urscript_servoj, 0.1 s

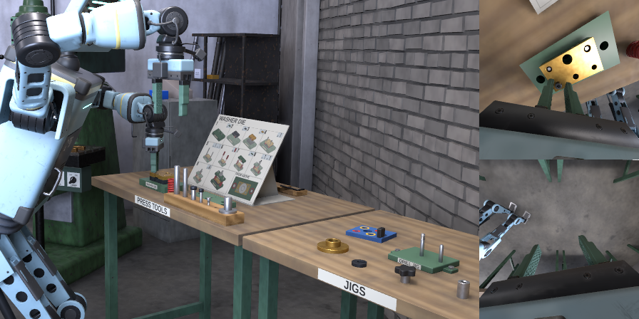R joints 12 125 26 93 124 -97 -30, 429 -455 369, 0 -1 -100, 73 -68 1, 74. L joints 97 85 -83 131 -98 82 -143, 347 383 70, 0 0 -100, -16 -99 0, 22. Torso joints 423. Base. Camera 477 -2015 514, 8 98 -17, 100 -7 2
servoj([0.2035, 2.1807, 0.4495, 1.6193, 2.1663, -1.6855, -0.5254]) # right
rq_move(84) # right
servoj([1.6929, 1.4898, -1.4513, 2.2838, -1.7134, 1.4388, -2.5019]) # left
rq_move(205) # left
set_torso([0.423])
set_base([0.000, 0.000, 0.0000])

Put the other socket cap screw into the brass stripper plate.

servoj([0.2021, 2.1810, 0.4495, 1.6177, 2.1664, -1.6853, -0.5265]) # right
servoj([1.7206, 1.4579, -1.4185, 2.2822, -1.6781, 1.4888, -2.4165]) # left
set_base([0.000, 0.000, 0.0002])
